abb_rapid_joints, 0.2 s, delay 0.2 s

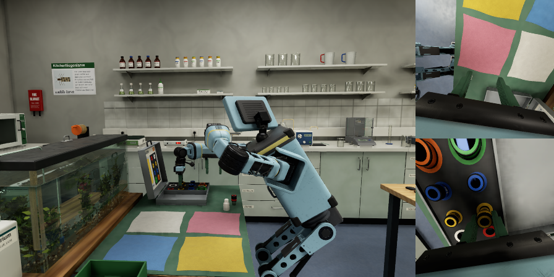R joints 122 27 -91 64 91 -89 36, 651 -216 70, 1 1 -100, -2 100 1, 30. L joints 143 48 -79 120 115 -104 -14, 400 199 254, 1 -1 -100, 100 -1 1, 55. Torso joints 330. Base. Camera 313 1511 579, 9 -99 -12, -100 -9 -1
T_ROB_R: MoveAbsJ [122.3,27.4,-90.9,64.2,90.6,-88.7,35.6], vmax, fine, tool0;
T_ROB_R: g_MoveTo 30.4;
T_ROB_L: MoveAbsJ [142.6,48.2,-79.4,120.2,115.0,-104.2,-13.8], vmax, fine, tool0;
T_ROB_L: g_MoveTo 55.4;
Set_torso [330.2];
Set_base [0.0,0.0,0.0];

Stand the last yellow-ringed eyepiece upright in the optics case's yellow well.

T_ROB_R: MoveAbsJ [121.2,27.3,-91.0,64.0,90.0,-87.7,35.5], vmax, fine, tool0;
T_ROB_R: g_MoveTo 16.2;
Set_base [0.0,-0.1,0.0];
